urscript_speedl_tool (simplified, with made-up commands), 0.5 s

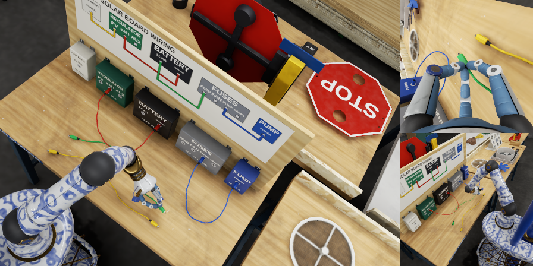R 142 1467 463, 57 67 -48, -52 74 43, 5, tips 0 -12 145, 10 4 146, -8 2 146. Base. Camera 1523, 18 86 47, 98 -21 0

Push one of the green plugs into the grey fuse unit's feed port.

speedl(in_tool([-0.066, 0.000, -0.052, 0.02, -0.51, -0.47]), a=5)
rq_move(255)
set_thumb([0.000, 0.000, 0.000])
set_index([0.000, 0.000, 0.000])
set_middle([0.000, 0.000, 0.000])
set_base([0.000, 0.000, 0.000])
